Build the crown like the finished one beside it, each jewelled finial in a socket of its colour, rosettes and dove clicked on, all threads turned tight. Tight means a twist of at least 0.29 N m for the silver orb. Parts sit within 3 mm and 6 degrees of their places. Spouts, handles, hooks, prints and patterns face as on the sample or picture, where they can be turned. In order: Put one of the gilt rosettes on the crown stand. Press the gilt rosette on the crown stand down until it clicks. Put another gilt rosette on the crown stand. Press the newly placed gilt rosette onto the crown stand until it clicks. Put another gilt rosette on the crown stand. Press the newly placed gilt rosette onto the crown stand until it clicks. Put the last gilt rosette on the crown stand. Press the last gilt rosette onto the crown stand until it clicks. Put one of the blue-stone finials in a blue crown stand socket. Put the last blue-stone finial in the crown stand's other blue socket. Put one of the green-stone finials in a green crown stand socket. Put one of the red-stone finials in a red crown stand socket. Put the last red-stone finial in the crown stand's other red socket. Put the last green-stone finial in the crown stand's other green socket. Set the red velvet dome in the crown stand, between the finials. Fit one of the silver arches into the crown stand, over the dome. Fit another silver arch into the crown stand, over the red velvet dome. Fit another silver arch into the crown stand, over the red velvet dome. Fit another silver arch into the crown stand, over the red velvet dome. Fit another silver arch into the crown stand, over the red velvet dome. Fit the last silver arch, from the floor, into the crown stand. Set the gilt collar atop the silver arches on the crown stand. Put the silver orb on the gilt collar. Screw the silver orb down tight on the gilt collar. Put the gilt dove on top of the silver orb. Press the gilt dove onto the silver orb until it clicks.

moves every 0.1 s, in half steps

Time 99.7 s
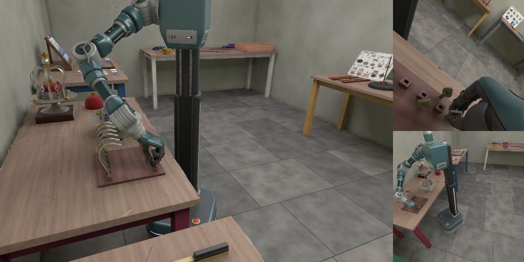C524 R463635474499600498591501542002t515537625i525554627m507553627r490541566l479539559e396544513

Rt501510496i498496497m499496497r500500498l500500499
Rt502517493i498494496m499494495r500500497l500500497
R502496502t502518493i498493497m499493496
R502490502i498491497m499492496r500500497l501500497
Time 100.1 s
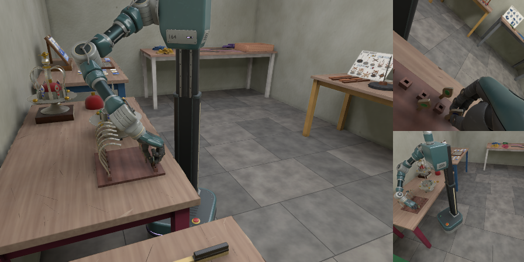C524 R463635474499600498591501542000t515539624i524554625m506554625r490541564l479539557e396544513

R502482500r500500497
R502472500l501501498
R502464502r499500497l500500498
R502462502
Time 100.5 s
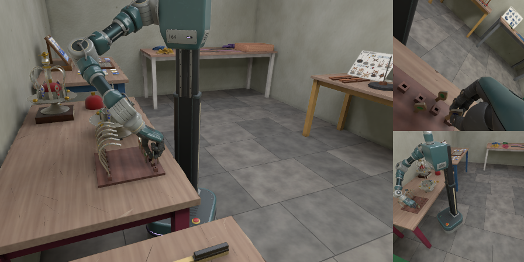C524 R463629474499600498591501542000t515539624i524554626m506554625r490541560l479540554e394541513

R502466502r500501497l500500498
R502476502
R502486500
Rr499501498l500501499
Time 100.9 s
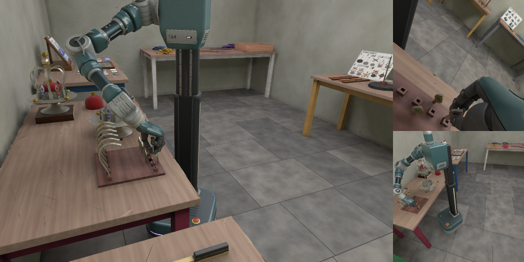C524 R463624474499600498591501542000t515539624i524554626m506554625r490541558l479540552e392538513

hold
hold
R504476502r500501499l500501499
R502454502
R502452500
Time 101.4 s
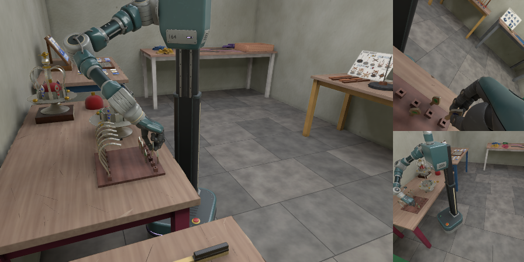C524 R463620474499600498591501542000t515539624i524554626m506554625r490542556l478541551e390536513

R502462500
R502478500
hold
hold
